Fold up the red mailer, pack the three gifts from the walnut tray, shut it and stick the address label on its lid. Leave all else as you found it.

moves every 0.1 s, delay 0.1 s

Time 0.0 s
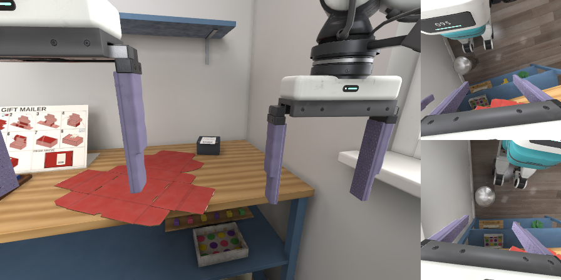C517 R542544315500600500400500493128e597491267 L464529297500600500400500493128e411483249 E496517

hold
R500498500 L500498500
R500494500e500494500 L500494500e500494500
R500489500e500488500 L500489500e500488500
R500484500e500483500 L500485500e499483500
R500480500e500480500 L500480500e500480500
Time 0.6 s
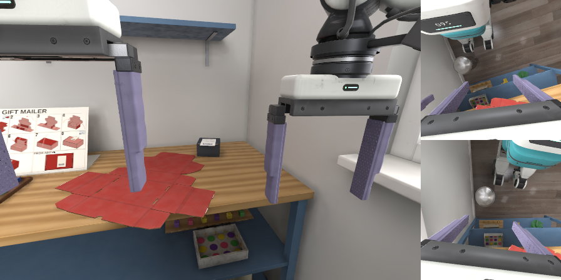C517 R542544315500600500400500493128e597492267 L464529297500600500400500493128e411484249 E496517

R500476500e499479500 L500475500e501479500
R500475500e499479500 L500475500e502479500
R500478500e500480500 L500478500e501480500
R500480500e500480500 L500480500e500480500
R500480500e500480500 L500480500e500480500
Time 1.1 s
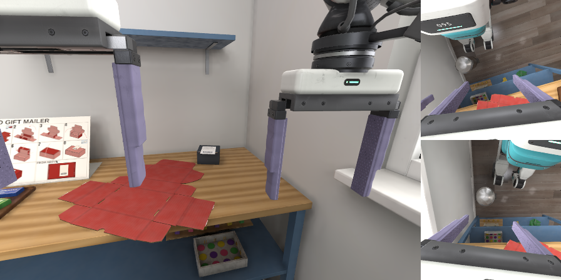C517 R542542315500600500400500493128e596492267 L464527297500600500400500493128e412484249 E496517

R500480500e500480500 L500480500e500480500
R500481500e500480500 L500481500e500480500
R500481500e500480500 L500481500e500480500
R500480500e500480500 L500480500e500480500
R500480500e500480500 L500480500e499480500
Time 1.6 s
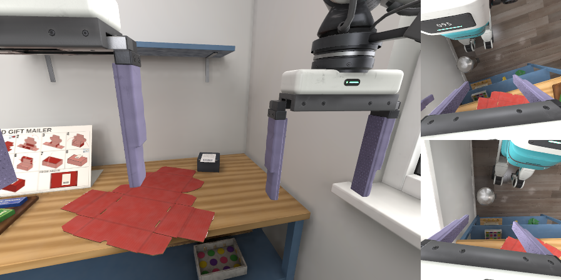C517 R542542316500600500400500493128e596492267 L464527297500600500400500493128e412484249 E496517

R500481500e500480500 L500481500e499480500
R500480500e500480500 L500480500e500480500
R500480500e500480500 L500480500e500480500
R500480500e500480500 L500480500e500480500
R500481500e500480500 L500481500e500480500
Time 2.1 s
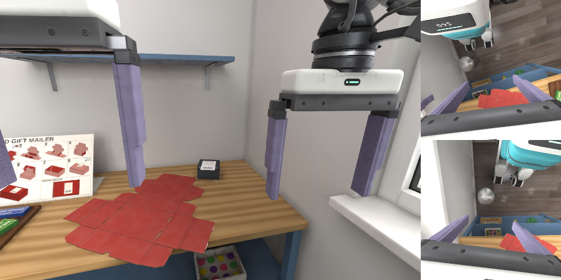C517 R542542315500600500400500493128e596492267 L464527297500600500400500493128e412484249 E496517

R500480500e500480500 L500480500e500480500
R500481500e500480500 L500481500e500480500
R500483500e501481500 L500483500e499481500
R500488500e502483501 L500488500e498483500
R500494500e502491501 L500494500e498490500
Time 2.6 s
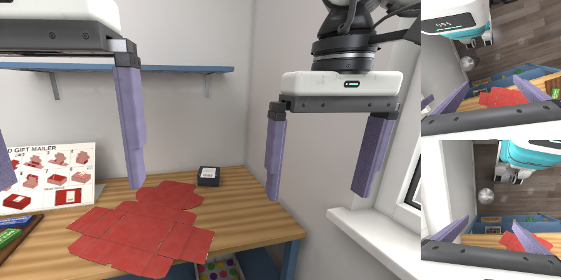C517 R542543316500600500400500493128e597492267 L464528297500600500400500493128e412484249 E496517

Re500498500
R500500500
hold
hold
hold
hold
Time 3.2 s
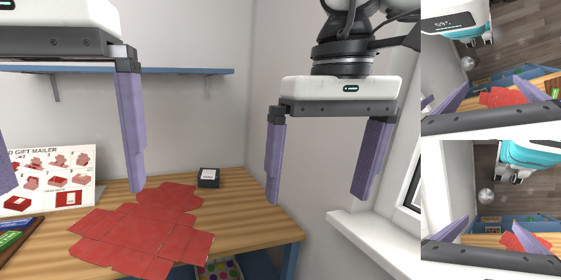C517 R542544315500600500400500493128e597491267 L464529297500600500400500493128e411483249 E496517

R497501500500500501500
R493504499499500503500
R489507499498500505500
R485509499497501507500e501502504
R480511497496501509500e500502504
R475513496495502511500e501505506
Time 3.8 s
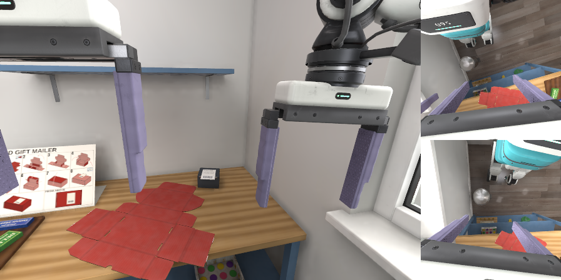C517 R537547315493600497400493494128e597493268 L464529297500600500400500493128e411483249 E496517

R471513496494503513500e502507507
R468513495492504515500e503508508
R464512494491505517500e503509509
R461511495491507518500e504510509
R459509496489510519500e505512510
